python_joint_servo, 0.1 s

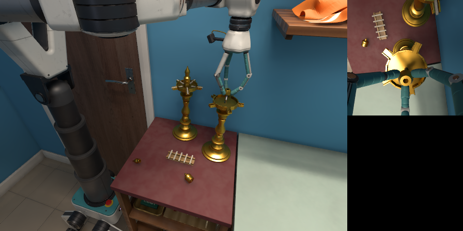R joints 90 -4 -90 64 89 -90 21, 630 153 320, 1 -1 -100, 67 74 0, 21, tips 0 -16 198, 15 9 199, -14 9 199. Torso joints 522. Camera 619 -445 638, -24 76 -60, 95 30 -1
arm.servo_j([1.572, -0.077, -1.569, 1.120, 1.560, -1.575, 0.364])
arm.gripper.move(0.021)
arm.move_thumb(0.000, -0.016, 0.198)
arm.move_index(0.015, 0.009, 0.199)
arm.move_middle(-0.014, 0.009, 0.199)
torso.move(0.522)

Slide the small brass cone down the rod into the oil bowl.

arm.servo_j([1.571, -0.081, -1.568, 1.118, 1.556, -1.570, 0.366])
arm.gripper.move(0.006)
arm.move_thumb(0.000, -0.001, 0.194)
arm.move_index(-0.005, -0.005, 0.191)
arm.move_middle(0.005, -0.003, 0.190)
